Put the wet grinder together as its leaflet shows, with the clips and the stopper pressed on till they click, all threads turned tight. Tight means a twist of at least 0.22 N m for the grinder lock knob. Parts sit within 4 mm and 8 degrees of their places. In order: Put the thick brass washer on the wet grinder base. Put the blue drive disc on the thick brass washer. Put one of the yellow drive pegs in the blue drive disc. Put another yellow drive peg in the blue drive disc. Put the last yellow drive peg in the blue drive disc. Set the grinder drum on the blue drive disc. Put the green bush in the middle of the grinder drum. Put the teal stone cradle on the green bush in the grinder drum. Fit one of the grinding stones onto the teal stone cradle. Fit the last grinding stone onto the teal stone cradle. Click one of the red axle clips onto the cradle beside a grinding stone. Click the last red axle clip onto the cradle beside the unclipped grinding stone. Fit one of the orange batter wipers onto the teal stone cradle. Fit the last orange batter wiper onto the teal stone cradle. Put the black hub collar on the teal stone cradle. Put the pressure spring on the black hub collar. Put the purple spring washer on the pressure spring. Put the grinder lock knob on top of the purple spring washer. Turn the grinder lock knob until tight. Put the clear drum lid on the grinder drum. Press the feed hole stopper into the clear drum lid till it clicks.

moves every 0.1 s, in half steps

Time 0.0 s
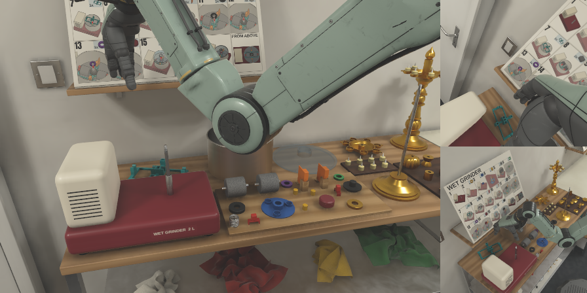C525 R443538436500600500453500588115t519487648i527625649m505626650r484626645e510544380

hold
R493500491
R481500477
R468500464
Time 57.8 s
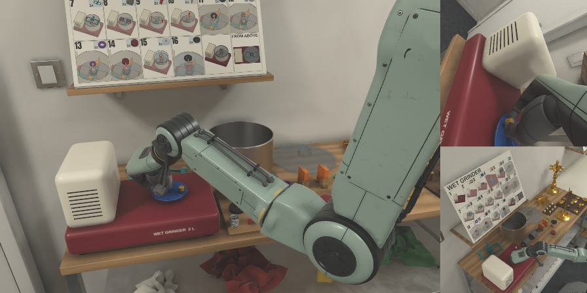C525 R456609429514589544409495540002t519541649i521570650m508553581r487550572e541574341

Rt500499500i500501500
Ri500501500
Rt500499500i500501500
Rt500499500i500502500
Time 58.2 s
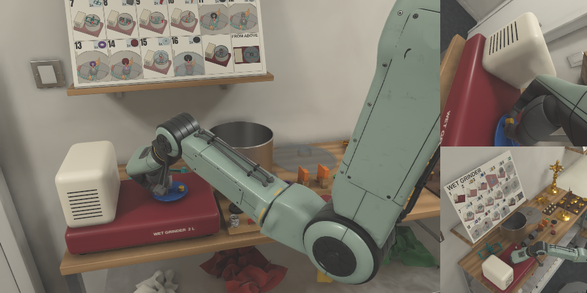C525 R456609429514589544409495540004t519540649i521572650m508553581r487550572e541574341

Rt500496500i499505500
Rm500500502r500499502
Rr500499504
Rt501500500i500501500m500500503r500499505
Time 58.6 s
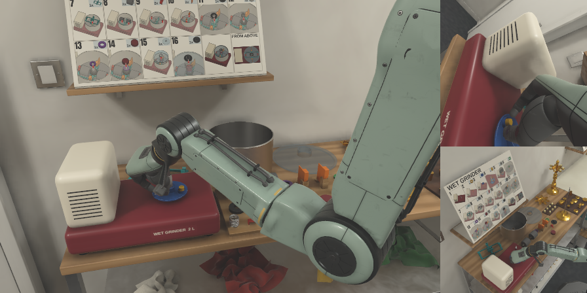C525 R456609429514589544409495540009t519536649i521576650m508553583r487549575e541574341

R500488500m500500503r500499504
R501466498r500499503
R506444490m499500503r500500502
R518432474499502502500
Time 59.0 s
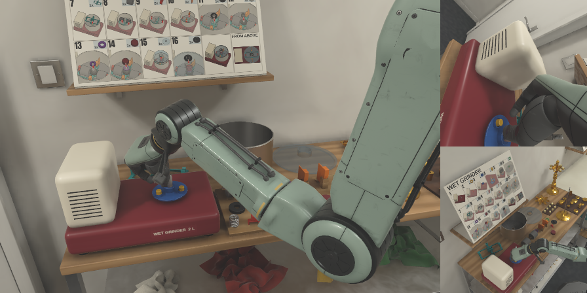C525 R457600428514589544409494540009t519537649i521576650m508553587r487548579e541574341

R529434466498504503500m500500502
R541442471497506505500i500499500m500500502
R556462489494512506500
R571490514492518505500m500499501
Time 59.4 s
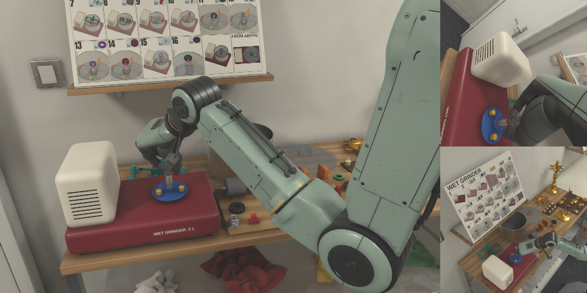C525 R467589423512591540412491547008t519537649i521576650m508553589r487549579e545575337

R578510537492522505500
R578524549492524505500
R564528557495524504500
R543528565496522502500
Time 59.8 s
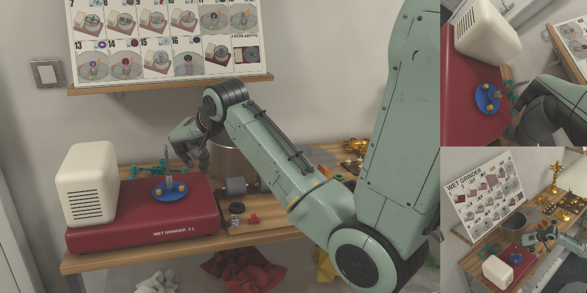C525 R483594434515593533422491562008t519537649i521575650m508552589r487549579e549575336

R516522563499518502500
R493512551502512501500
R486506531503506499500
R490500513
